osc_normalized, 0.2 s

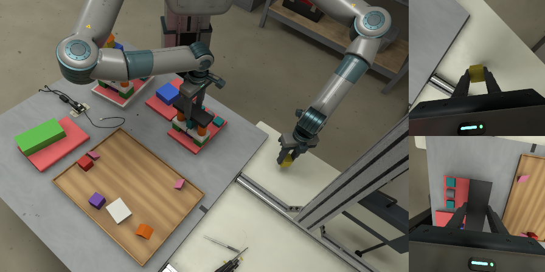R 426 -71 177, 0 0 -100, 63 -77 0, 57. L 632 272 66, 1 0 -100, 5 100 0, 38. Base. Camera 1087 -263 1015, -53 21 -82, 21 97 11

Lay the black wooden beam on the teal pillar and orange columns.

[-0.007, 0.000, -0.003, 0.000, 0.000, 0.000, 0.27, 0.000, 0.000, 0.000, 0.000, 0.000, 0.000, 1.00, 0.000, 0.000, 0.000]
